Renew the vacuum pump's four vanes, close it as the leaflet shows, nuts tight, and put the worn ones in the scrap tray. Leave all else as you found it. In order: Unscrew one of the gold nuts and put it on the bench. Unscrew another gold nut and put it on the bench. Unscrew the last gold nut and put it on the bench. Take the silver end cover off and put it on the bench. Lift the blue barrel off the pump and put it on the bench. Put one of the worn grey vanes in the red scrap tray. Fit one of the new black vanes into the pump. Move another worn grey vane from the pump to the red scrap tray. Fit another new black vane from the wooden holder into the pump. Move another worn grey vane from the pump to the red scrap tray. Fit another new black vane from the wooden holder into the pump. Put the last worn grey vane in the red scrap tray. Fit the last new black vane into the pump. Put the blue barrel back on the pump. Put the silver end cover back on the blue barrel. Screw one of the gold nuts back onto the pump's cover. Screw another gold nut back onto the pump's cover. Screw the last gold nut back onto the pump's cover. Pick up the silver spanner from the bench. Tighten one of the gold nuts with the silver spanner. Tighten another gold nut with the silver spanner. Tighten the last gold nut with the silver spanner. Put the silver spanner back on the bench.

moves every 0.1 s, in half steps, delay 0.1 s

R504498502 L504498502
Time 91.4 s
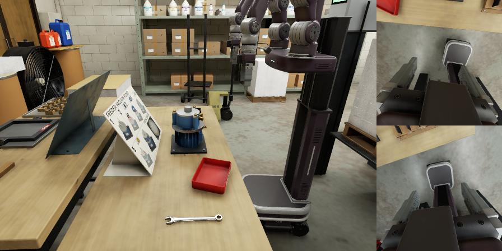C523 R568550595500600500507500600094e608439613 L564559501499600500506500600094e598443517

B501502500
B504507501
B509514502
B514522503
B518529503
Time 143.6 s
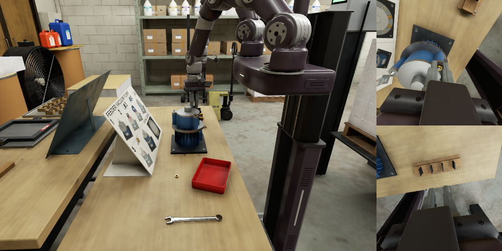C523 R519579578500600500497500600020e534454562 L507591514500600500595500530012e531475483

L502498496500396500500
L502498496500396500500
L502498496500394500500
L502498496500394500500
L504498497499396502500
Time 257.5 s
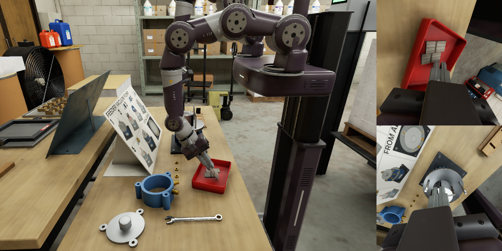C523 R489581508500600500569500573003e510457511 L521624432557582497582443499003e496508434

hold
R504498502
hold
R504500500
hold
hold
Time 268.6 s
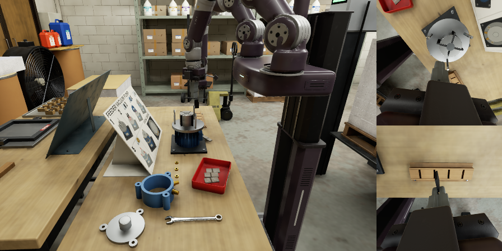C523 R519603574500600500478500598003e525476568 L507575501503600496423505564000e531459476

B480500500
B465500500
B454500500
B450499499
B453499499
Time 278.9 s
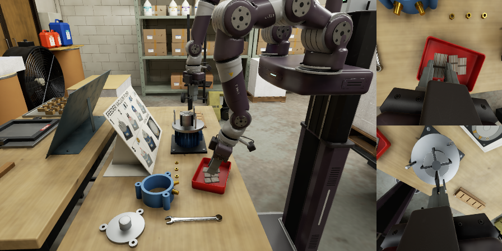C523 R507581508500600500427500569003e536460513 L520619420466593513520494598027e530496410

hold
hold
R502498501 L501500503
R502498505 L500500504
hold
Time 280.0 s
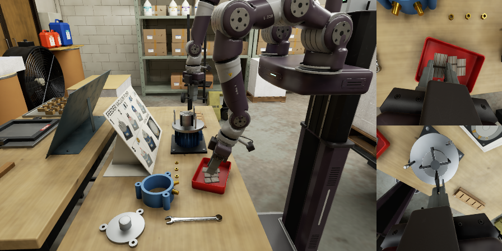C523 R507581509500600500427500569003e535460513 L519620421466593512518494598027e529498411

R504506502 L503540513500492500500
R504508502 L503532508
R504508502 L503524504
R503508499 L502512501
R503508499
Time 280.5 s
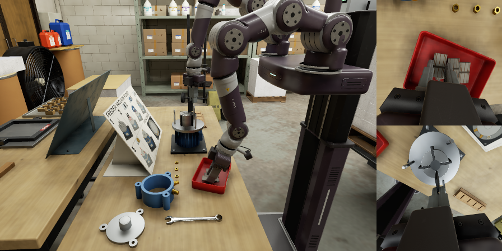C523 R507583509500600500427500569003e534462513 L519631423466593510513494599027e528509415

hold
hold
hold
hold
L502498501500500500510
hold
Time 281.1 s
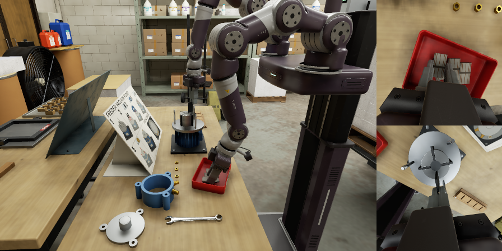C523 R507585509500600500427500569003e534463513 L519632423466593510513494599027e528510415

hold
hold
R502500501 L502492501
R502512501 L507466499
R502524501 L511438496
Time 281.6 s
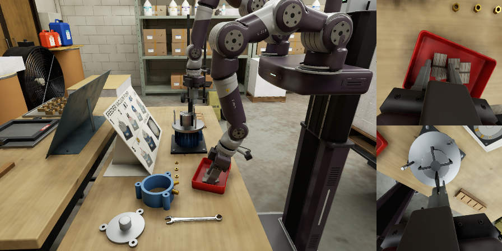C523 R507585509500600500427500569003e534463513 L520630423466593510513494599037e528509415

R502530501 L510432494498498499500
R502532501 L508440493497496496500
R502534501 L502454487497492492500
R500532500 L497468483495490488500
R503522499 L495474479493488487500
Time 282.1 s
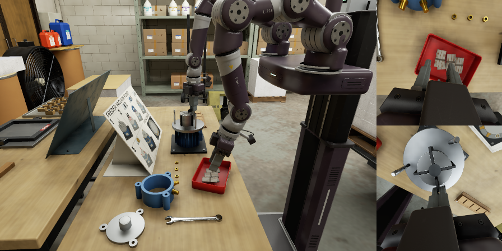C523 R507594509500600500427500569003e530470512 L521615420469595507508495600037e530493414

R503512499 L496476478491486487500
R501504498 L496476478490486488500
R499500497 L495478479492488489500
L497486487495492493500
hold
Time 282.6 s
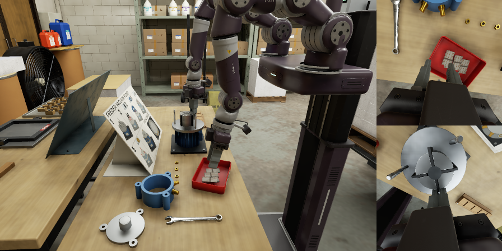C523 R507597508500600500427500569003e528473512 L519609415479598497496502600037e531483417

L498498499
hold
hold
hold
R500500500500500500511
hold
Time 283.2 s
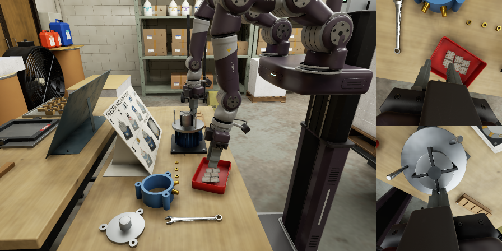C523 R507597508500600500427500569003e528473512 L519609415479598496496503600037e531483417

R503494499
R504474500
R502454501
R502444501
R506448505500502500506
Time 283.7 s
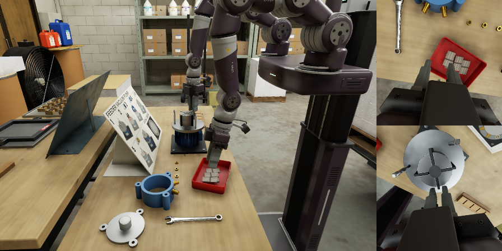C523 R506591508500600500427500569014e532466512 L519609415479598496496503600037e531483417

R521466538500512500500
R541484574500524500500
R552494592498530499500
R553494594498530499500
R554494592501530498500
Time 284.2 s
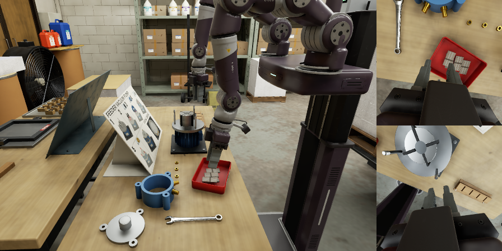C523 R515584524500600499441500580020e536459526 L519609415479598496496503600037e531483417

R555494591503530499500
R555494591503530499500
R554494592500530500500
R554494592500530500500
R552492592500528500500
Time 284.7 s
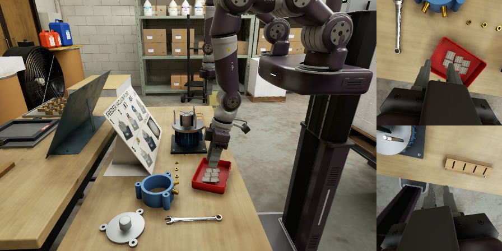C523 R528583546500600500463500593020e540456542 L519609415479598496496503600037e531483417

R554492592500530500500
R554494592500530500500
R554494592500530500500
R551494586500528500500
R534496553500518500500
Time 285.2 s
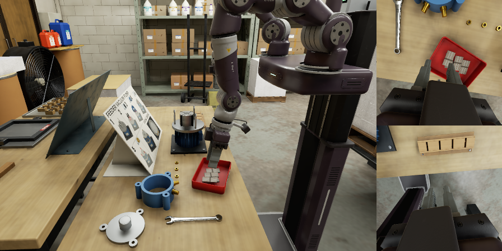C523 R542581570500600500490500599020e552455563 L519609415479598496496503600037e531483417

R513498518
hold
hold
hold
hold
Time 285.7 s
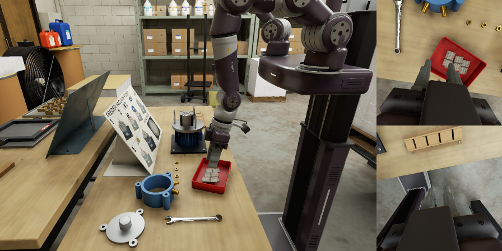C523 R546581577500600500498500600020e557455567 L519609415479598496496503600037e531483417

R504498500
R504498500
hold
hold
B501500500
